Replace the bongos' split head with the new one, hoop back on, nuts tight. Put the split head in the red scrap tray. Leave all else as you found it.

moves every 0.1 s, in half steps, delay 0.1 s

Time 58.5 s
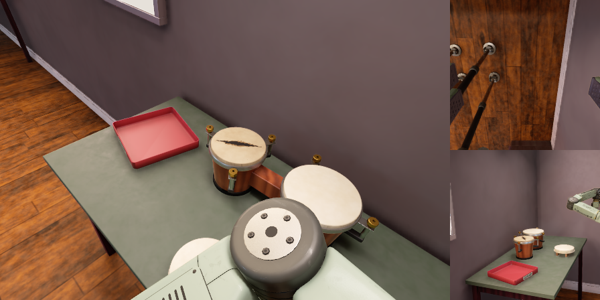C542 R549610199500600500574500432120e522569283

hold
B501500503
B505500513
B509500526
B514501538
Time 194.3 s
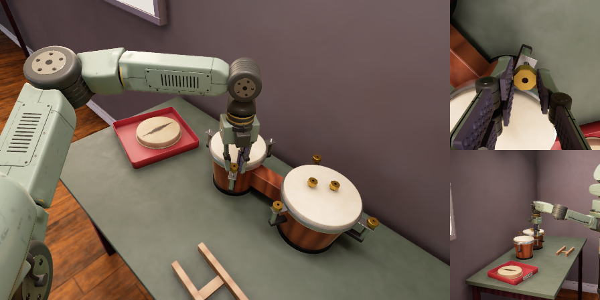C542 R516627373500600500402500480024e426569368

R500510500
R500510500
R500510500
R500512500
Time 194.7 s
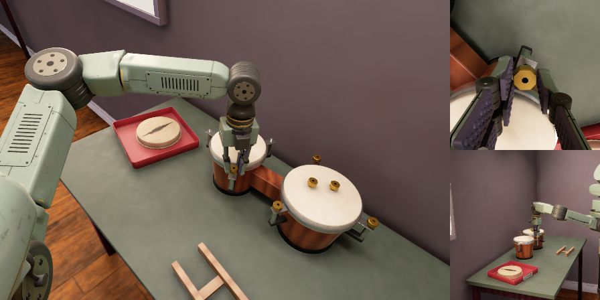C542 R516629373500600500402500480024e425570369

R500510500500508500500
R500506500500548500500
R500502500500592500500
R500500500500614500500
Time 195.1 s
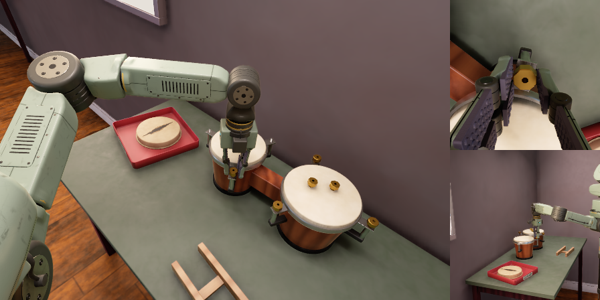C542 R516631373500600500400500502024e425571369

R500500500500620500500
R500500500500620500500
R500500500500620500500e504532509
R500500500500622500500
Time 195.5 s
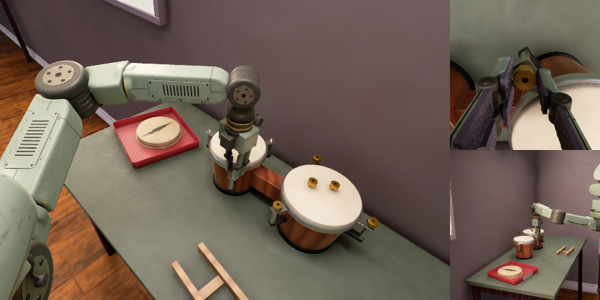C542 R516631373500600500437500577024e426577371

R500500500500620500500
R500500500500618500500
R500500500500618500500
R499500502500622500500
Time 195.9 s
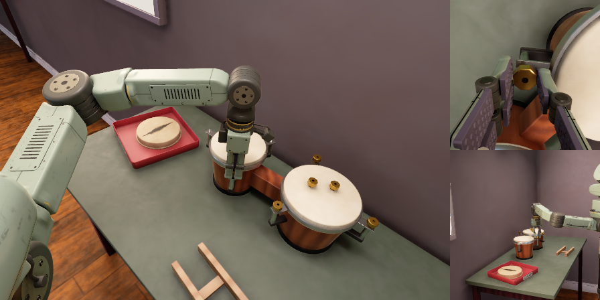C542 R516631373500600500518500598024e427582372

R499500502500620500500
R499500502500620500500e498492499
R499500502500620500500
R501500503500620500500
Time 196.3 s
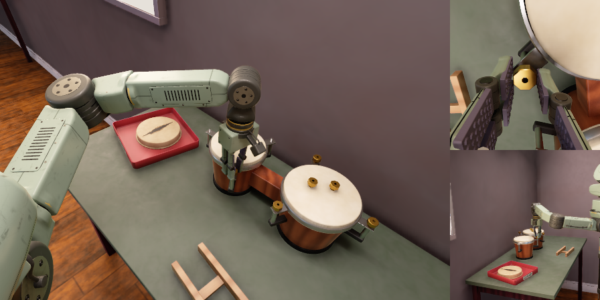C542 R516631373500600500587500550024e427585373

R501500503500620500500
R501500503501620498500e497488498
R501500503501612498500
R501500503500572500500
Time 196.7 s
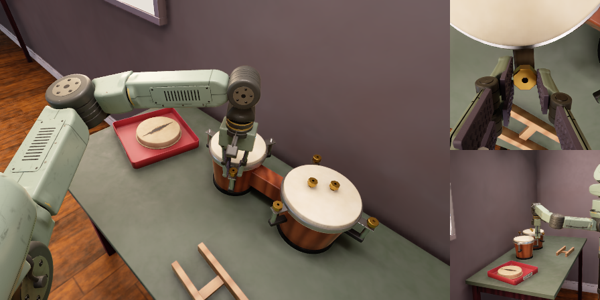C542 R516631373500600500594500467024e427585373

R501500503500528500500
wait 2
R500500500
hold
R500500500500500500500
hold
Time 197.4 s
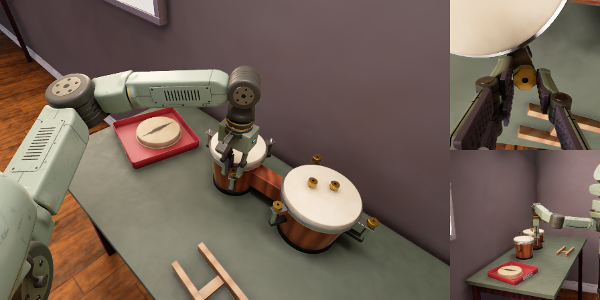C542 R516631373499600500585501447024e427585373

R500500500500500500510
R502500501500494500506
R502500501500486500500
R502500501500452500500
R500500500501412498500
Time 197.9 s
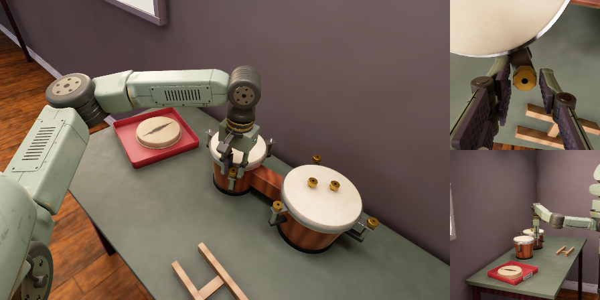C542 R516631373499600500587501450030e427584373

R500500500501388498500
R500498500500380500500
R499498502500378500500
R500500500500382500500
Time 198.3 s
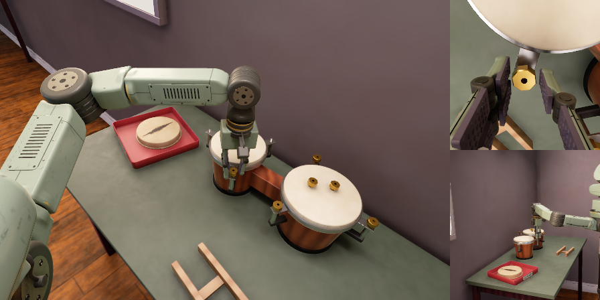C542 R516631373500600500598500521030e426580372

R500500500498380499500
R500498500498380499500
R500498500500380500500
R500498500500380500500
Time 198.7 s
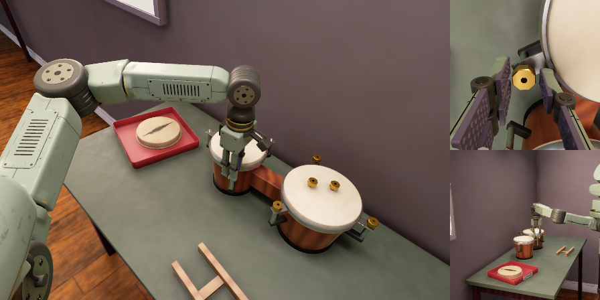C542 R516631373500600500548500588030e426575370

R500500500500380500500
R500500500500380500500e499494497
R500500500500382500500e501504503
R500500500500380500500
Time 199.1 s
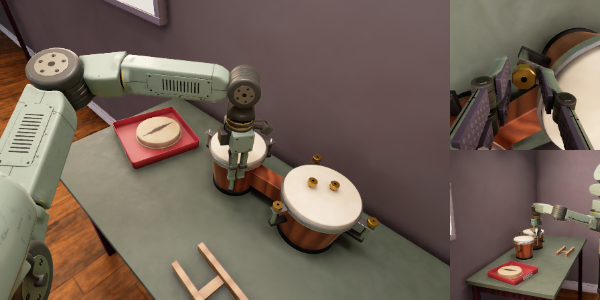C542 R516631373500600500464500593030e426570369

R500500500500378500500e499504502
R501498498500380500500
R500500500500380500500e501506503
R500498500500382500490e502504501
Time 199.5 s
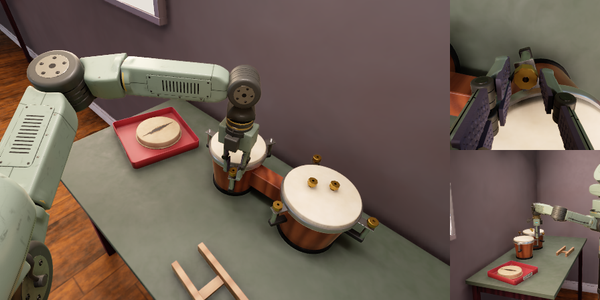C542 R516631373500600500406500534030e426571369

R500500500500424500500
R500500500500476500500
R500500500500540500500
R500500500500590500500
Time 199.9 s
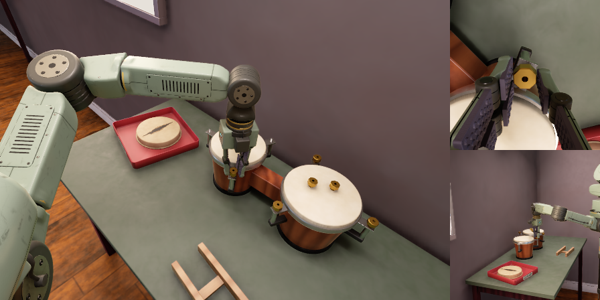C542 R516630373500600500402500480024e426571369

R500500500500616500494
R500500500500620500500
R500500500500618500500
R500500500500622500500
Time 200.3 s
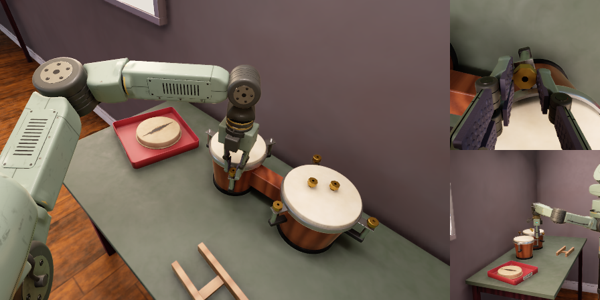C542 R516630373500600500413500550024e426576371

R500500500500618500500
R500500500500622500500
R500500500500620500500e505530507
R500500500500620500500
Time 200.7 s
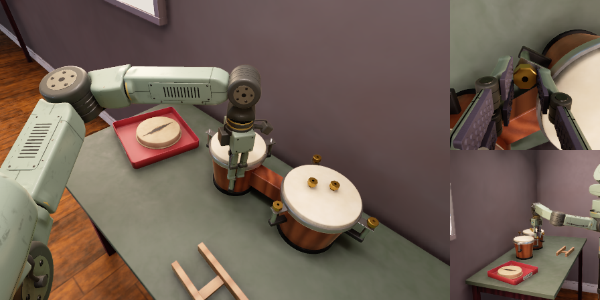C542 R516630373500600500482500598024e426581372

R499500502500622500500
R499500502500622500500e502506501
R499500502500618500500e498490499
R499500502500622500500
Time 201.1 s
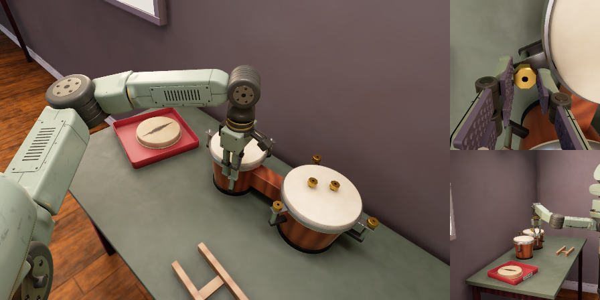C542 R516631373500600500563500578024e427585373

R501500503500618500500
R501500503500620500500
R501500503500618500500e497486498
R501502503500618500500
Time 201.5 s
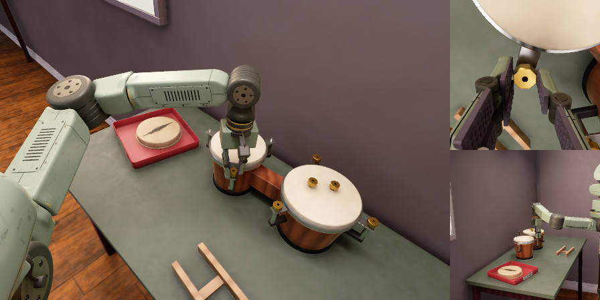C542 R516631373500600500600500502024e427586373

R501500503500580500500
R501500503500534500500
hold
hold
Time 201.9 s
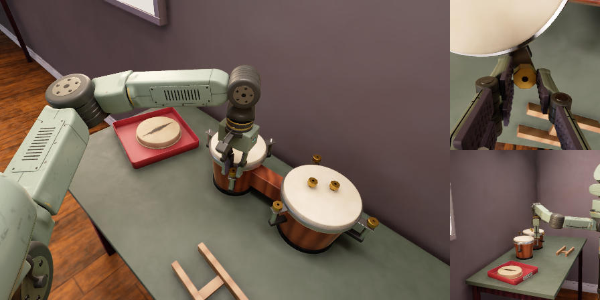C542 R516631373499600500585500447024e427585373

R500500500500500500500
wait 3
R500500500500498500510
R502500501500494500506
R501500503501480498500
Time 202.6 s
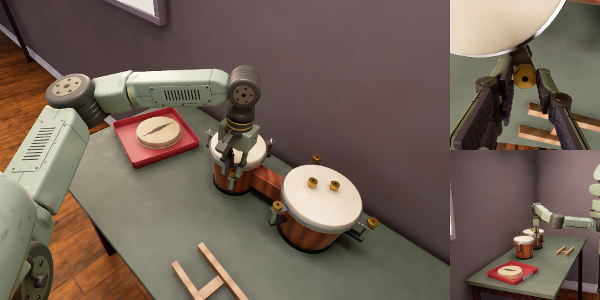C542 R516631373499600500584500446024e427585373

R502502501501442498500
R500500500500404500500
R500500500500386500500
R500500500500380500500
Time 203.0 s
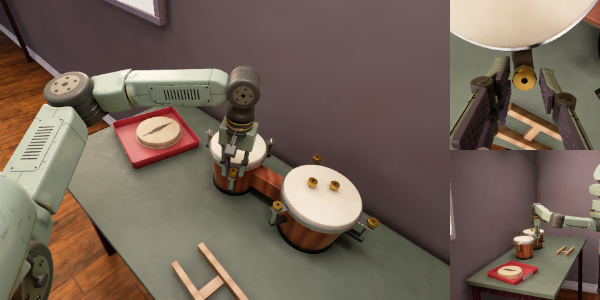C542 R516631373500600500598500481030e427583372

R500500500500380500500
R500500500500380500500
R500500500500380500500
R500500500500378500500
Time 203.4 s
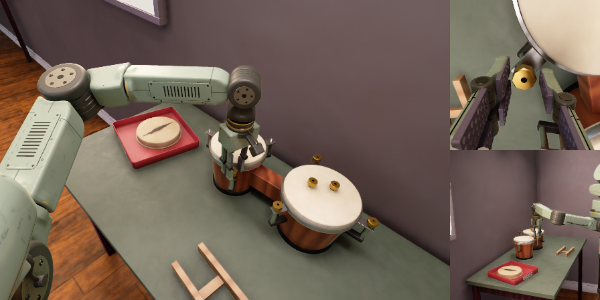C542 R516631373500600500578500562030e426578371

R500500500498380499500
R500498500500378500500
R500500500500378500500
R500500500500382500500e499492497
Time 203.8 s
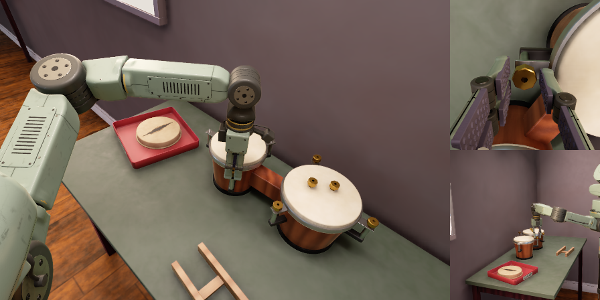C542 R516631373500600500502500600030e426572369

R500500500500380500500e497504501
R500500500500380500500
R500498500500380500500e499504502
R500498500500380500500
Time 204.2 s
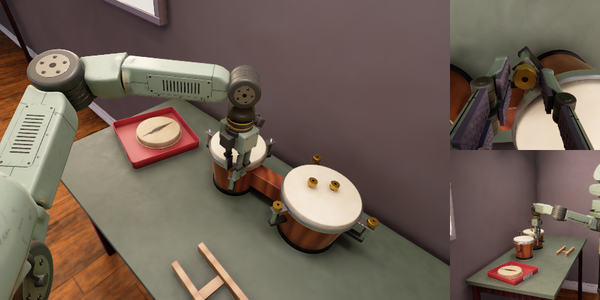C542 R516631373500600500425500566030e426570369

R500502500500380500500e499504502
R500500500500390500490e501508503
R500500500500434500500
R500500500500490500500
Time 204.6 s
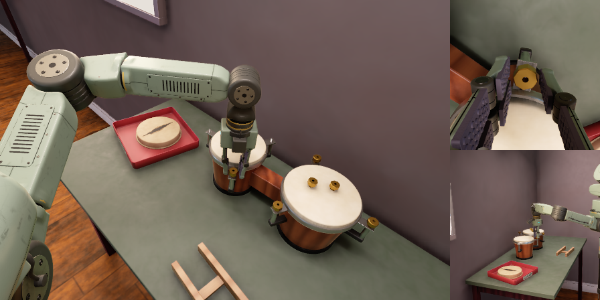C542 R516631373500600500401500489028e426571369

R500500500500552500500
R500500500500596500500
R500500500500618500494
R500500500500618500500
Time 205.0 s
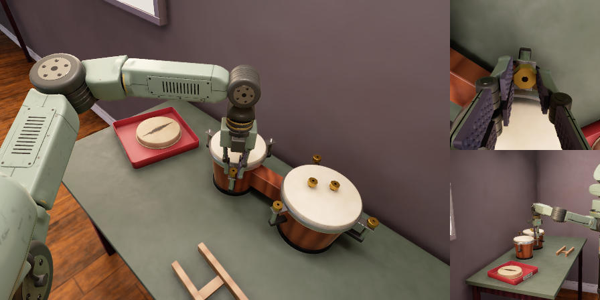C542 R516631373500600500401500514024e426574370

R500500500500620500500
R500500500500620500500
R500500500500620500500e502532508
R500502500500620500500
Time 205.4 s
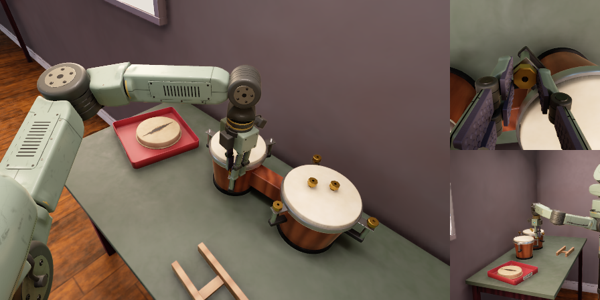C542 R516631373500600500446500584024e426579371

R500502500500622500500
R499502502500620500500
R499502502500618500500
R499502502500618500500e498496499
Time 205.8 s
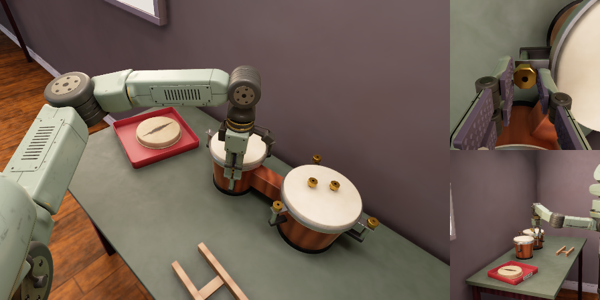C542 R516631373500600500530500595024e427584373

R499502502500620500500
R499502502500620500500
R501502503500618500500
R501502503500620500500e498492499
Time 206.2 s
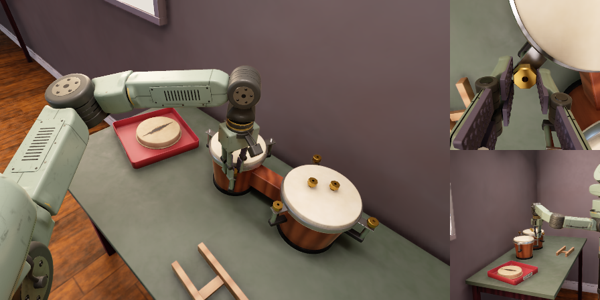C542 R516631373500600500592500539024e427585373

R501502503500622500500e499484497
R501502503500612500500
R501502503500572500500
R501502503500526500500
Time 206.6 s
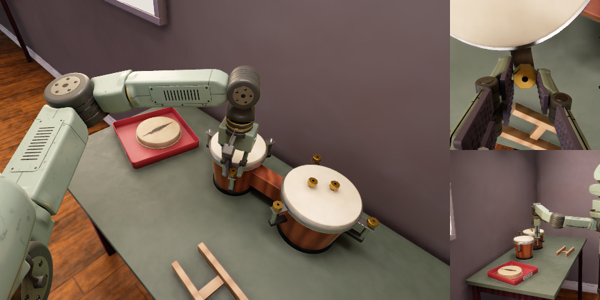C542 R516631373500600500590500457024e427585373

hold
R501502503500500500500
hold
R500500500500500500500
hold
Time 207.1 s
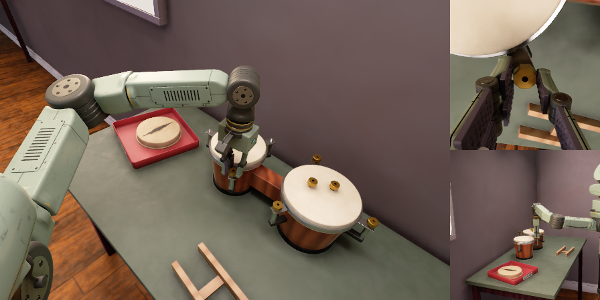C542 R516631373500600500584500446024e427585373

hold
hold
R502502501500492500510
R501502503500480500506
R501500503500444500500
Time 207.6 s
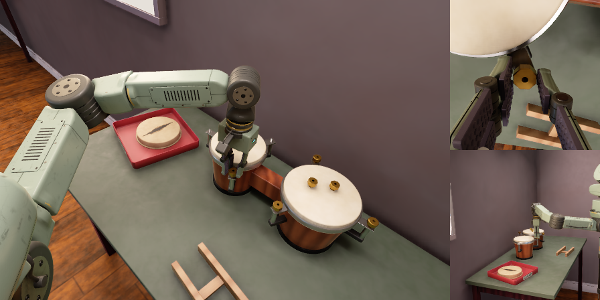C542 R516631373500600500586500449028e427585373

R500500500500404500500
R501500498500384500500
R500500500500380500500
R500500500500380500500
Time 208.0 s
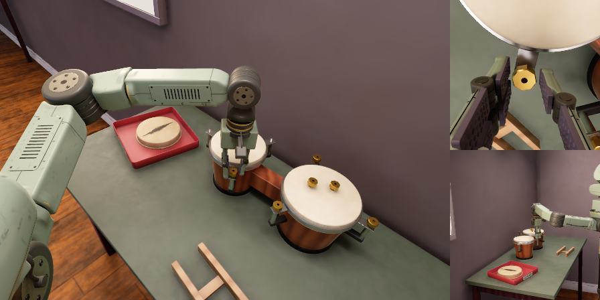C542 R516631373500600500599500514030e427582372

R500500500500378500500
R500498500500380500500
R500498500500380500500
R500500500500380500500
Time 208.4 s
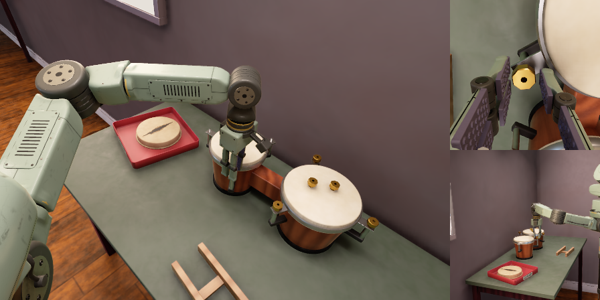C542 R516631373499600500554500584030e426577371

R500500500501380498500
R500500500500380500500
R500498500500380500500e499492497
R500500500500380500500e499506502
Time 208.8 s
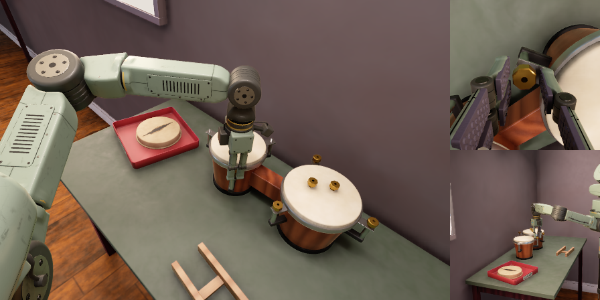C542 R516631373499600500470500595030e426570369

R500500500500382500500
R500500500500382500500e499504502
R500498500500382500500
R500502500500382500500e499494497
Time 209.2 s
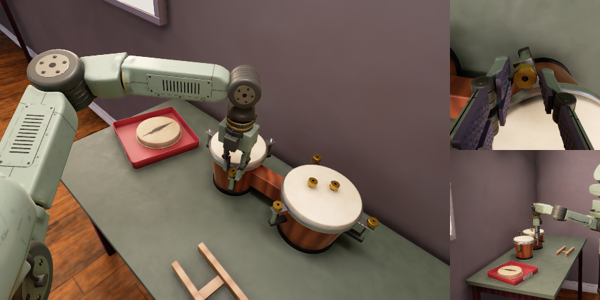C542 R516631373500600500408500539030e426571369

R500500500500388500490e499506502
R501500498500434500500
R500500500500490500500
R500500500500552500500
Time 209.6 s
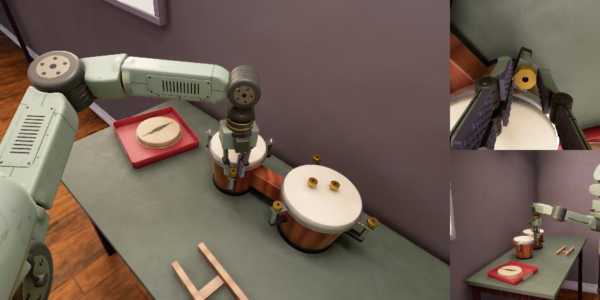C542 R516631373500600500402500480024e426571369

R502500501500594500500
R500500500500616500494
R500500500500620500500e501536510
R500500500500620500500
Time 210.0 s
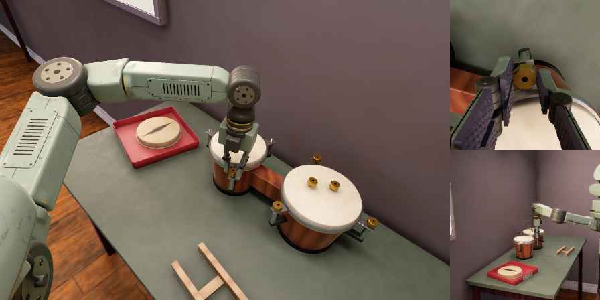C542 R516631373500600500410500544024e426575370

R500500500500622500500
R500500500500618500500
R500500500500620500500
R500500500500620500500
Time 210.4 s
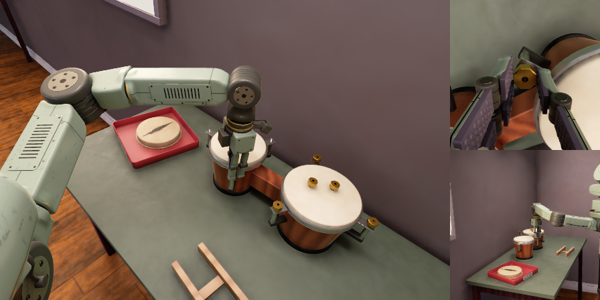C542 R516631373500600500476500597024e427581372

R500500500500620500500
R499500502500618500500
R499500502500622500500e500498500
R501500503500622500500e498492499
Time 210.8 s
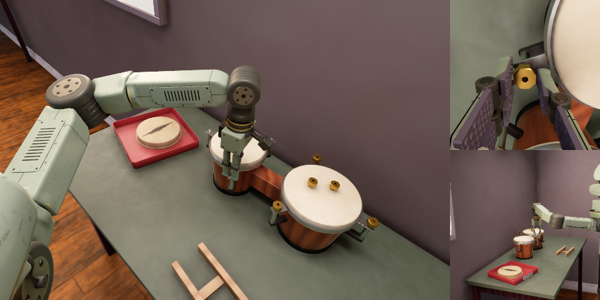C542 R516631373500600500558500581024e427585373

R501500503500620500500
R501500503500618500500
R501500503500622500500e500498500
R501500503500620500500e499486497
